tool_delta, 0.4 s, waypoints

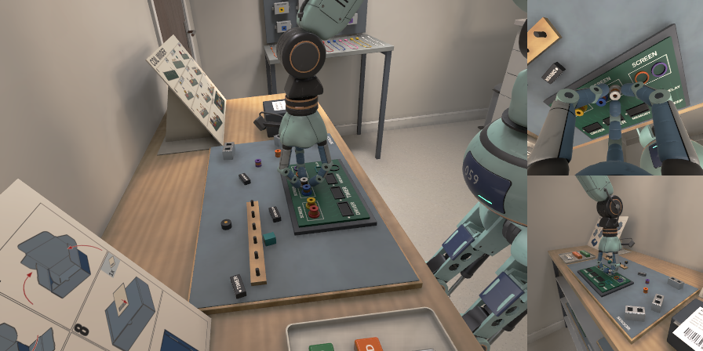R 50 369 577, 0 100 0, 83 0 56, 22, tips 0 -19 146, 16 9 146, -16 9 146. Base. Camera 417, -5 52 85, 100 9 0

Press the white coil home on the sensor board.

R499512486500500499502t500499501i501500501m499500500 B500500500
